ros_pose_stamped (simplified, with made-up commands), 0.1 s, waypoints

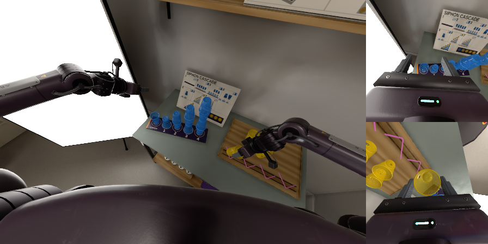R 381 -266 951, 13 16 -98, -58 81 6, 68. L 599 273 1148, 72 -22 -66, -29 -96 0, 78. Base. Camera 127 7 1563, 56 5 -83, 9 -100 0
right_pose: {position: {x: 0.3809, y: -0.2661, z: 0.9514}, orientation: {x: -0.303, y: 0.948, z: 0.058, w: 0.085}}
right_gripper: {position: 0.0679}
left_pose: {position: {x: 0.5987, y: 0.2732, z: 1.1481}, orientation: {x: 0.900, y: -0.135, z: 0.410, w: 0.061}}
left_gripper: {position: 0.0778}
base: {forward: 0.0000, left: 0.0000, turn_left: 0.000}

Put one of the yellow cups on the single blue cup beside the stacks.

right_pose: {position: {x: 0.3799, y: -0.2562, z: 0.9494}, orientation: {x: -0.342, y: 0.934, z: 0.054, w: 0.089}}
right_gripper: {position: 0.0674}
left_pose: {position: {x: 0.5983, y: 0.2727, z: 1.1483}, orientation: {x: 0.901, y: -0.136, z: 0.408, w: 0.062}}
base: {forward: 0.0000, left: -0.0002, turn_left: 0.000}
